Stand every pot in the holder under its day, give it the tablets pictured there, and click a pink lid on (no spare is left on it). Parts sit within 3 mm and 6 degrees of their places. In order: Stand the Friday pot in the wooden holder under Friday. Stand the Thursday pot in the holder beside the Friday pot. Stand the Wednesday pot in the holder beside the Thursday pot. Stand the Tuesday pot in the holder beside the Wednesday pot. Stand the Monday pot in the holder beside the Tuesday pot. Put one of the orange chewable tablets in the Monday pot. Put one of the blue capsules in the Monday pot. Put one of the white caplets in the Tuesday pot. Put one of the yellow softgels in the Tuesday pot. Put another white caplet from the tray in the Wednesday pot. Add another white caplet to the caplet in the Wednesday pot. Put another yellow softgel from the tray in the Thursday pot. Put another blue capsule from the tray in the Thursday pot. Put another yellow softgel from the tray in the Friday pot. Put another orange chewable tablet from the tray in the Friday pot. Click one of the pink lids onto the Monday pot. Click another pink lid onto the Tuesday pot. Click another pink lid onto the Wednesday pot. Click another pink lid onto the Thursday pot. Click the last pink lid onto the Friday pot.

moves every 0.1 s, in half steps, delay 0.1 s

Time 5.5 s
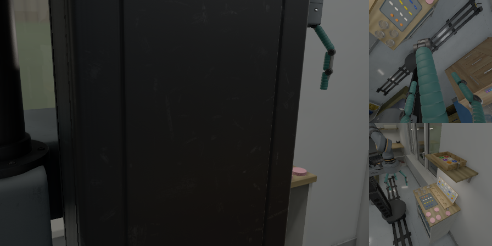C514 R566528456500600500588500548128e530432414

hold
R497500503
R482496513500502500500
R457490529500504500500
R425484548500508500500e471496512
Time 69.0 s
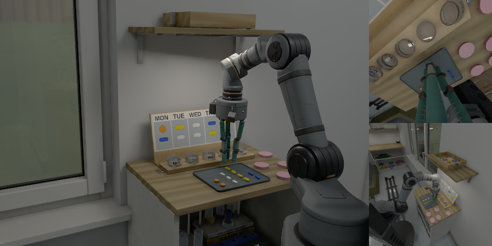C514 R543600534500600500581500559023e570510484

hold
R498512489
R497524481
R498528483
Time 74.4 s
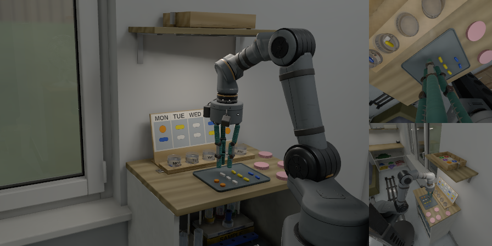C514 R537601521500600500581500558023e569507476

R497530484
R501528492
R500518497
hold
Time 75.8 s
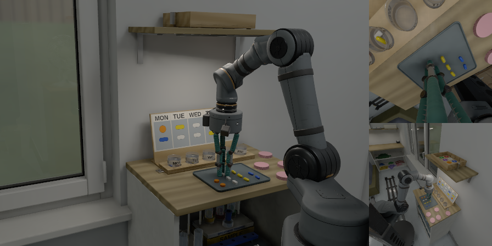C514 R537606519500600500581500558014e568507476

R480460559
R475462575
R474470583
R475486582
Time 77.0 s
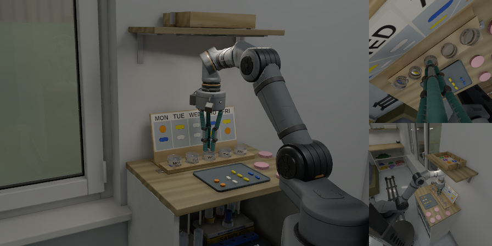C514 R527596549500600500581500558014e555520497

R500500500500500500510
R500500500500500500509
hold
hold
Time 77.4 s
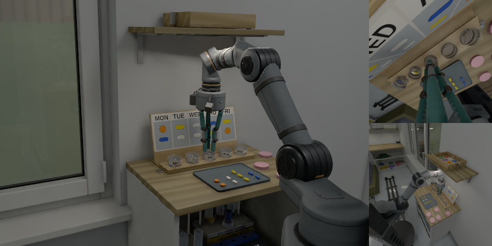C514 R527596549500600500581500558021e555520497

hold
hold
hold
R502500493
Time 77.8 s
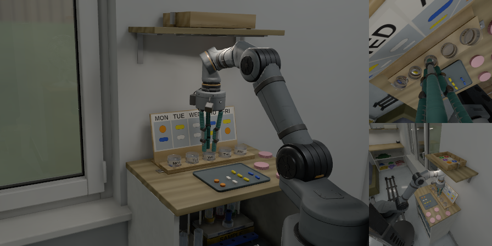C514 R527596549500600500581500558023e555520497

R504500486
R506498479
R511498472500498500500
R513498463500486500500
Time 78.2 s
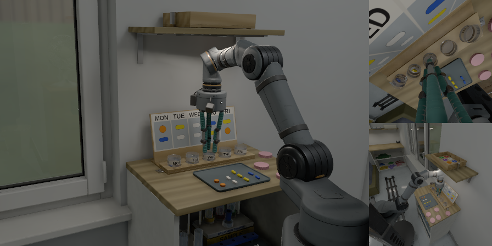C514 R528596546500600500581500558023e556518495

R513496454500472500500
R514496451500466500500
R517500449500466500500
R517502449497466500500
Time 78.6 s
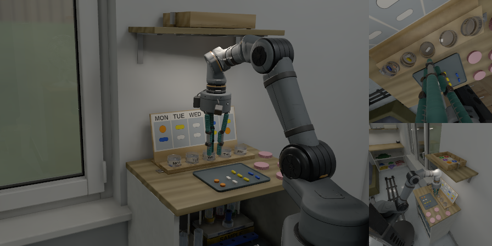C514 R531596537500600501570500572023e561512487

R517504449497466500500
R515510447499466498500
R515512447499464498500
R514512451499464498500
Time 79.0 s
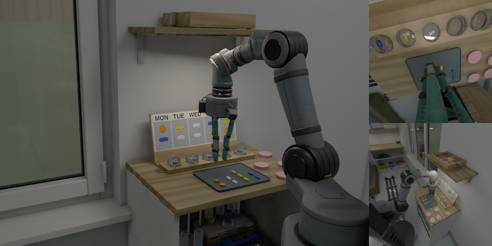C514 R534597526500600501549500587023e567508479

R513512457498466501500e526492478
R511510464498466501500e525496483
R509508471499468498500
R506506479499480498500
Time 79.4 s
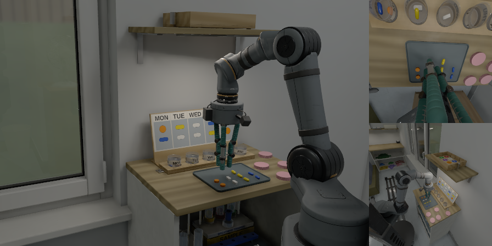C514 R537599516499600501524500597023e572506473

R502504487
R503500492
R500500497
hold
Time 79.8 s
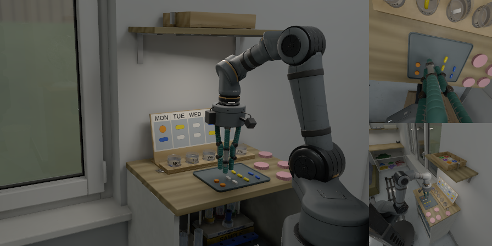C514 R538600513500600500515500599023e574506471

hold
hold
R506512492
R511524485
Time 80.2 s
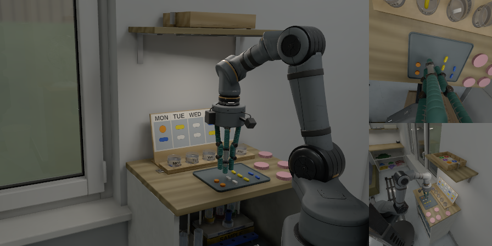C514 R538600513500600500515500599023e573506471

R511530488
R505528493
R500518497
hold
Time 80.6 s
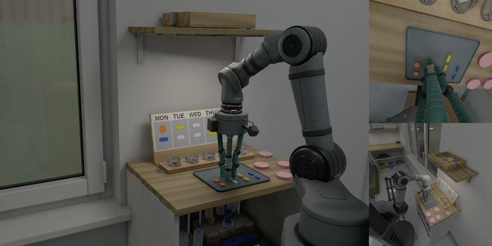C514 R540606511500600500515500599023e574506471

hold
R500500500500500500488
R500500500
hold
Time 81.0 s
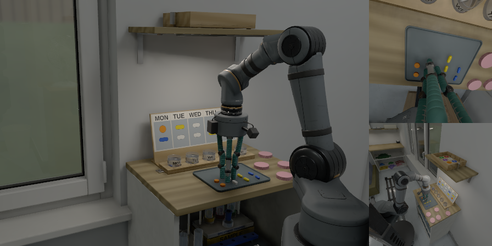C514 R540607510500600500515500599022e574506471

hold
hold
hold
R496486514500500500496
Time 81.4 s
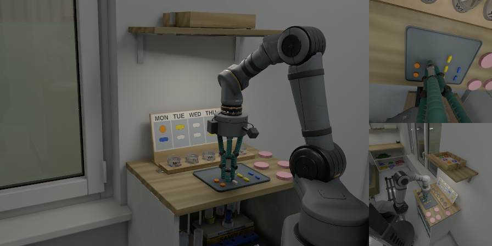C514 R540607510500600500515500599014e574506471

R492472531
R484464556
R476460579
R472464593
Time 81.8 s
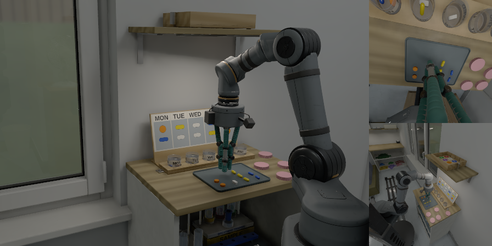C514 R537600519500600500515500599014e572507474

R471472599
R471486601
R473500597
R479506576
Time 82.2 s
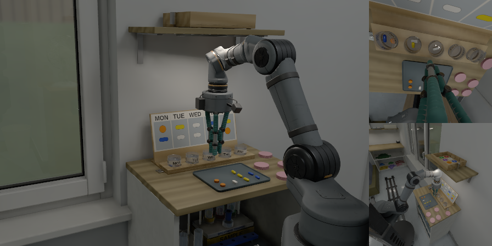C514 R531595540500600499515501599014e562514489

R485506550
R492502525
hold
R500500503
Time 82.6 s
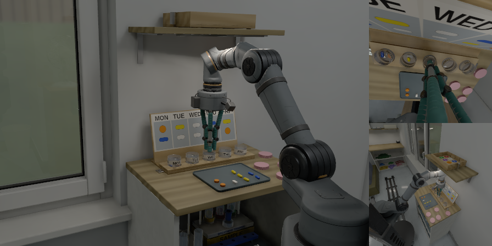C514 R528596550500600500515500599014e556521498

hold
hold
hold
R499500498500500500510
R499500498500500500509
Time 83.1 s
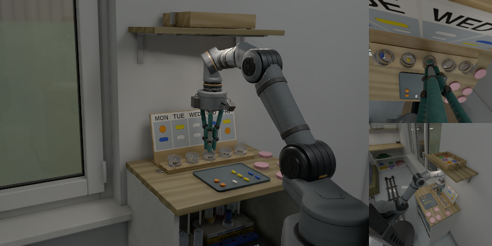C514 R528596550500600500515500599015e556521498

hold
R500500500
hold
hold
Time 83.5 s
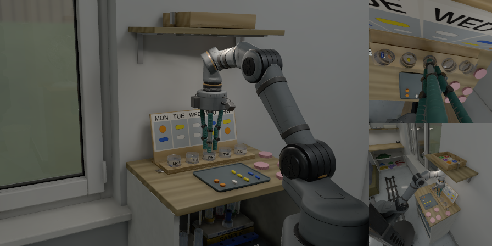C514 R528596550500600500515500599023e556521498

hold
R510498487
R522496468
R535494443
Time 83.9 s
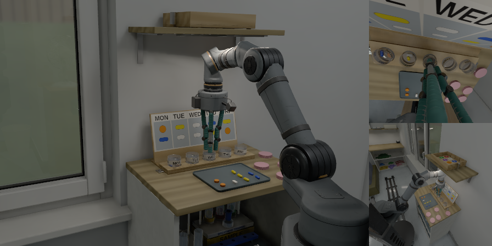C514 R530596548500600500515500599023e557520497

R546498428
R548510421
R547522426498498501500
R535522443
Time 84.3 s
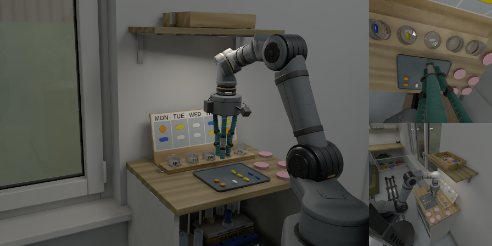C514 R539597532500600501515499599023e567511484

R524516464
R511510482
hold
R502500499499500498500
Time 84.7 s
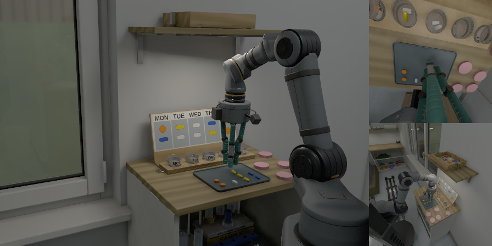C514 R544600526499600501514500599023e573507478

hold
hold
hold
R505512493e508502501
R511524485e513500500
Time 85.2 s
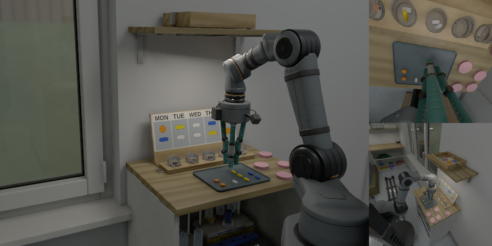C514 R544600525500600500514500599023e573508478

R511528488
R503526495
R500518497
hold
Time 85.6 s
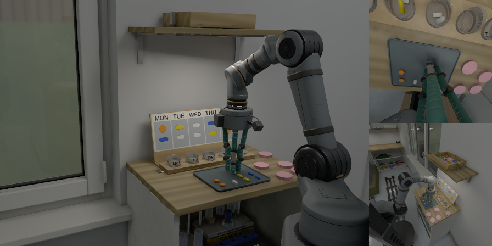C514 R545606523500600500514500599023e574508478

hold
R500498500500500500488
hold
hold
